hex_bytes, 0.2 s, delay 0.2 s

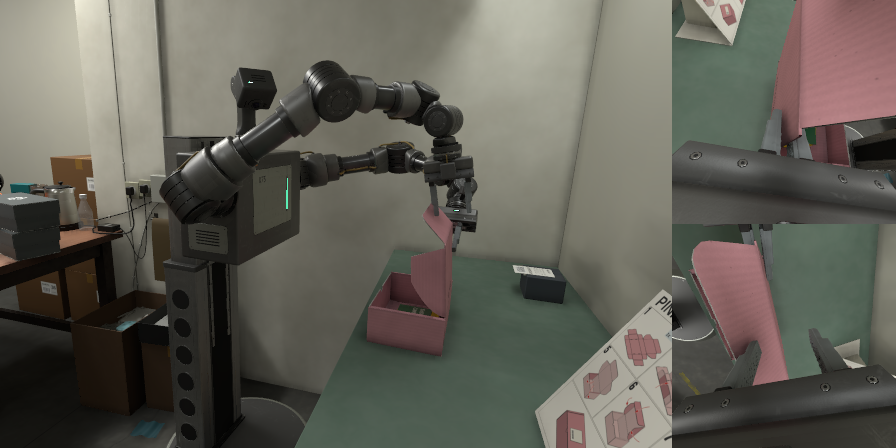R 286 176 940, 18 98 -5, 94 -19 -29, 64. L 316 292 1023, -30 62 -73, -92 1 39, 9. Base. Camera 493, 1 23 97, 100 -3 0

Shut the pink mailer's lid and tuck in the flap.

80778F9048AA8087EA6B5800800800800800800EF6800800800
